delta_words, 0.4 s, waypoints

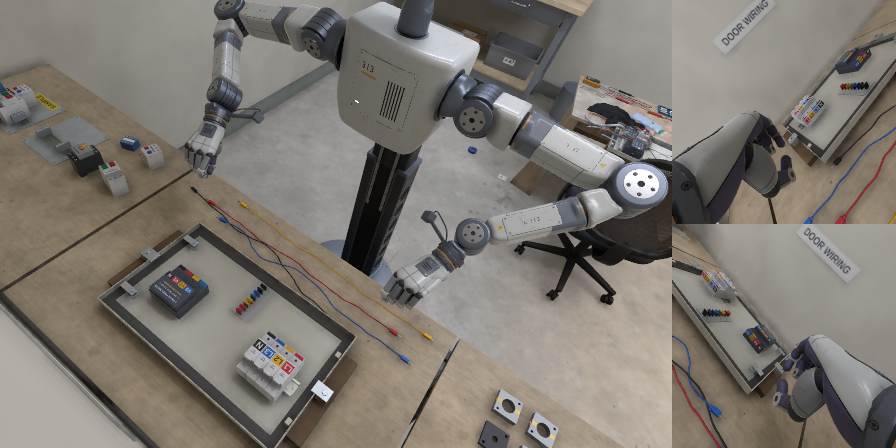R -236 769 767, -14 92 -36, -16 -37 -91, 5, tips 17 32 107, 18 61 108, 6 43 74, -10 40 66, -22 39 60. L 232 769 439, -28 92 -25, 80 37 47, 5, tips 18 -32 107, 18 -61 108, 6 -43 74, -10 -40 66, -22 -39 60. Base. Camera 942, 11 76 64, 99 -14 0

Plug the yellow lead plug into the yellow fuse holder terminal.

R right 46 down 74 away 38 tipaway 20 cw 19 tipleft 14 open 1t500499500i500500500m500500500r500500500l500500500 L right 82 down 76 near 2 tipnear 7 ccw 18 tipright 24 close 1t500500500i500499500m500499500r499500500l500500500 B500500500
